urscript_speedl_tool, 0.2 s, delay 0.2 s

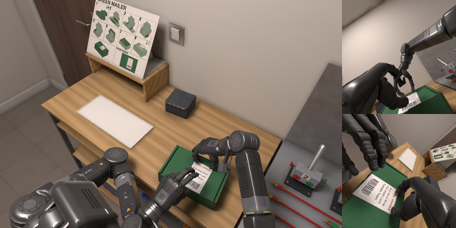R 127 776 481, -1 100 1, -83 -1 55, 40, tips 15 19 124, 23 74 125, 6 74 125, -10 40 66, -21 39 59. L 65 731 375, 67 46 59, -25 88 -40, 62, tips 15 -8 124, 23 -85 125, 6 -86 126, -10 -40 66, -21 -39 59. Base. Camera 1686, 0 73 69, 100 0 0

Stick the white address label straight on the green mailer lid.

speedl(in_tool([-0.002, 0.003, 0.001, 0.00, 0.00, 0.00]), a=5) # right
rq_move(149) # right
set_thumb([0.006, 0.000, -0.001]) # right
set_index([0.000, 0.000, 0.000]) # right
set_middle([0.000, 0.000, 0.000]) # right
set_ring([0.000, 0.000, 0.000]) # right
set_little([0.000, 0.000, 0.000]) # right
speedl(in_tool([-0.004, -0.001, 0.002, 0.00, 0.00, 0.00]), a=5) # left
rq_move(89) # left
set_thumb([0.000, 0.000, 0.000]) # left
set_index([0.000, 0.000, 0.000]) # left
set_middle([0.000, 0.000, 0.000]) # left
set_ring([0.000, 0.000, 0.000]) # left
set_little([0.000, 0.000, 0.000]) # left
set_base([0.000, 0.000, 0.00])
